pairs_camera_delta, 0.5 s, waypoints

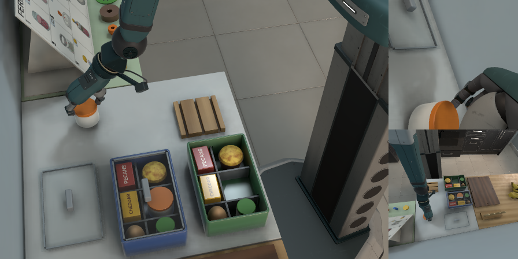R -264 -56 1334, -17 36 92, -85 41 -32, 34, tips 17 13 124, 16 79 125, 7 45 63. Camera 1076, 0 -62 -78

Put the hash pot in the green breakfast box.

position x=+7 y=-22 z=-34 rotation rx=+0.0 ry=-0.1 rz=-0.3 grip=-15 thumb thumb_x=+2 thumb_y=+28 thumb_z=-5 index index_x=+2 index_y=-26 index_z=-6 middle middle_x=+0 middle_y=+0 middle_z=+0
